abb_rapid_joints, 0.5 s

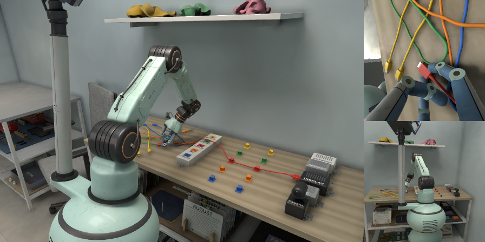R joints -11 42 91 34 63 37, 409 217 23, -41 46 -79, 52 -60 -61, 27, tips 0 28 102, 16 7 148, -17 8 148. Torso joints 228. Base. Camera -478 -604 622, 73 57 -37, 60 -80 -3
MoveAbsJ [-10.5,42.0,91.3,34.2,63.2,36.8], vmax, fine, tool0;
g_MoveTo 27.0;
Set_thumb [0.0,28.4,101.9];
Set_index [16.0,7.2,147.5];
Set_middle [-16.8,7.8,147.7];
Set_torso [228.3];
Set_base [0.0,0.0,0.0];

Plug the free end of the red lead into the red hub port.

g_MoveTo 9.3;
Set_thumb [0.0,28.3,101.9];
Set_index [-2.6,0.9,140.8];
Set_middle [2.4,1.3,141.5];
Set_base [0.0,-0.1,0.0];
